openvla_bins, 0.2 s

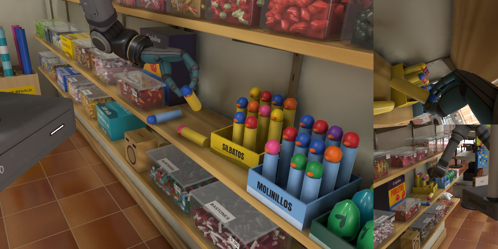R 0 -78 691, 42 90 -14, 86 -44 -25, 18, tips 13 21 105, 18 51 105, 3 53 105. Camera 1025, 2 -91 -40

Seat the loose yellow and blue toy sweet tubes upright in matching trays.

136 125 123 104 114 122 10 128 128 128 128 128 128 128 128 128
